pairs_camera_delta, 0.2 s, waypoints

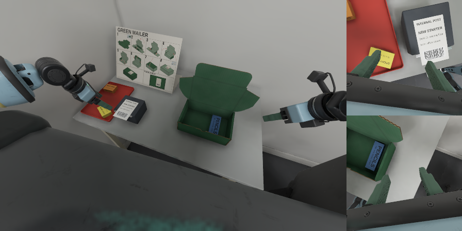R 363 3 440, -10 17 98, 97 -20 13, 60. L -323 -66 578, 26 35 90, 69 59 -42, 92. Base. Head 16 55. Camera 563, 0 -57 -82

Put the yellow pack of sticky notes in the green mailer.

R: position x=+0 y=+0 z=+0 | L: position x=-61 y=+2 z=+11 rotation rx=+1.0 ry=+1.7 rz=+2.5 | base forward=+0 left=+0 turn_left=+0.0
